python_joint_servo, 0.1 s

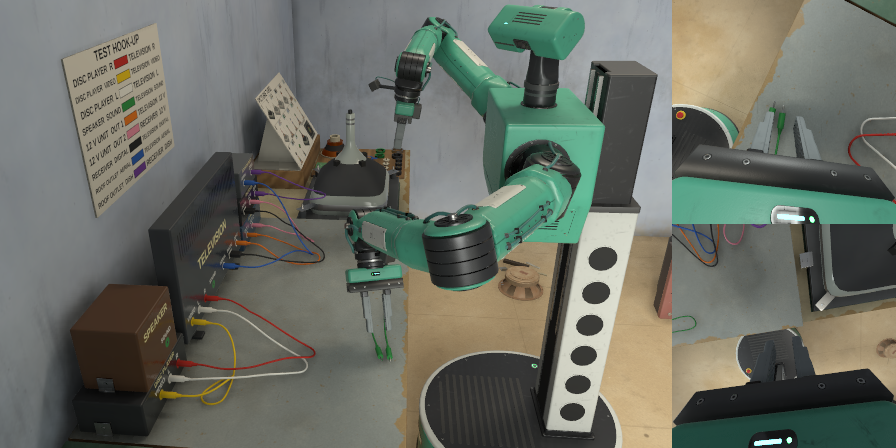R joints 130 53 -103 139 -69 85 -98, 374 -195 269, 15 0 -99, 0 -100 0, 23. L joints 103 63 -120 130 79 -102 172, 397 383 71, -14 48 -86, 96 26 0, 28. Torso joints 532. Base. Camera 357 1402 809, 11 -89 -44, -99 -11 -2
right.servo_j([2.264, 0.928, -1.794, 2.419, -1.196, 1.481, -1.703])
right.gripper.move(0.023)
left.servo_j([1.799, 1.094, -2.094, 2.267, 1.374, -1.782, 3.008])
left.gripper.move(0.028)
torso.move(0.532)
base.move(0.000, 0.000, 0.000)

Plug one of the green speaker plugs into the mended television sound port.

right.servo_j([2.271, 0.927, -1.797, 2.417, -1.191, 1.480, -1.706])
left.servo_j([1.528, 1.097, -1.818, 2.251, 1.310, -1.886, 3.013])
left.gripper.move(0.022)
torso.move(0.531)
